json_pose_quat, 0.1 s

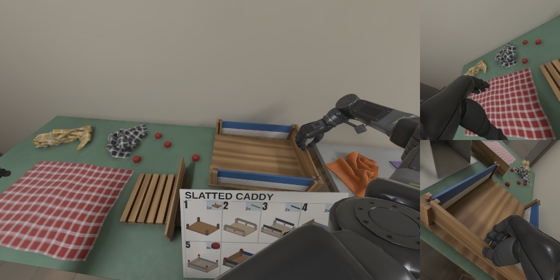R 305 -624 111, -8 -4 -100, 43 90 -7, 3, tips 16 38 125, 22 57 125, 3 56 124, -12 54 121, -28 55 109. L 400 337 314, 1 0 -100, -98 17 0, 96, tips 15 12 123, 21 -106 124, 4 -106 125, -13 -107 122, -28 -104 102. Base. Head -25 45. Camera 64 -36 627, 64 -30 -71, -42 -91 0
{"right": {"position": [0.305, -0.624, 0.111], "rotation": [0.033, -0.222, -0.974, 0.028], "gripper": 0.003, "thumb": [0.016, 0.038, 0.125], "index": [0.022, 0.057, 0.125], "middle": [0.003, 0.056, 0.124], "ring": [-0.012, 0.054, 0.121], "little": [-0.028, 0.055, 0.109]}, "left": {"position": [0.400, 0.337, 0.314], "rotation": [0.003, -0.642, 0.766, -0.001], "gripper": 0.096, "thumb": [0.015, 0.012, 0.123], "index": [0.021, -0.106, 0.124], "middle": [0.004, -0.106, 0.125], "ring": [-0.013, -0.107, 0.122], "little": [-0.028, -0.104, 0.102]}, "base": [0.000, 0.000, 0.000], "head": [-0.438, 0.784]}

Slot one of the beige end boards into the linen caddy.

{"right": {"position": [0.305, -0.625, 0.105], "rotation": [0.032, -0.222, -0.974, 0.029], "gripper": 0.000, "thumb": [0.016, 0.053, 0.119], "index": [0.020, 0.046, 0.120], "middle": [0.004, 0.051, 0.122], "ring": [-0.012, 0.053, 0.120]}}
